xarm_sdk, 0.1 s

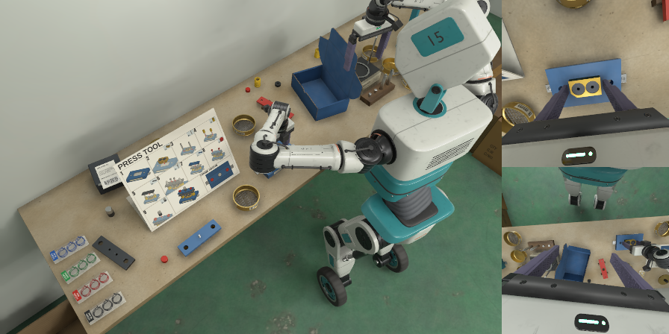R 372 18 1219, 0 0 -100, 0 100 0, 128. L 392 337 841, 1 0 -100, 22 -98 0, 86. Base. Camera -452 897 2172, 51 -27 -82, -46 -89 0
right.set_servo_cartesian([372.0, 18.1, 1218.8, 180.0, 0.0, -180.0])
right.set_gripper_position(850)
left.set_servo_cartesian([392.1, 337.0, 841.3, 179.8, -0.3, 12.6])
left.set_gripper_position(570)
base.move(0.0, 0.0, 0.0)

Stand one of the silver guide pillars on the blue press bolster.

right.set_servo_cartesian([371.7, 18.3, 1219.2, 179.9, 0.0, -180.0])
left.set_servo_cartesian([391.5, 337.3, 847.2, 179.8, -0.3, 12.9])
